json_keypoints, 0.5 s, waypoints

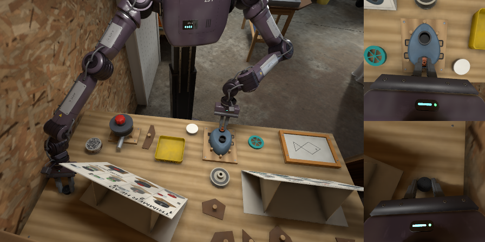R 542 -654 19, 54 -9 -84, -15 -99 0, 38. L 409 87 99, 31 -12 -94, -37 -93 0, 11. Base. Camera 950 -258 902, -60 15 -78, 21 98 3
{"right": {"points": [477.6, -643.2, 119.3, 546.9, -625.2, 18.8, 538.0, -682.0, 19.0]}, "left": {"points": [371.6, 101.2, 211.8, 403.1, 72.3, 98.6, 414.6, 100.8, 98.7]}, "base": [0.0, 0.0, 0.000]}

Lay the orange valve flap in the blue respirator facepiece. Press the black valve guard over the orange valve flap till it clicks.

{"right": {"points": [477.5, -643.3, 119.3, 545.7, -632.4, 18.9, 539.1, -674.8, 19.0]}, "left": {"points": [371.4, 100.7, 211.6, 400.6, 65.7, 98.5, 417.0, 106.2, 98.6]}, "base": [0.0, 0.1, 0.000]}
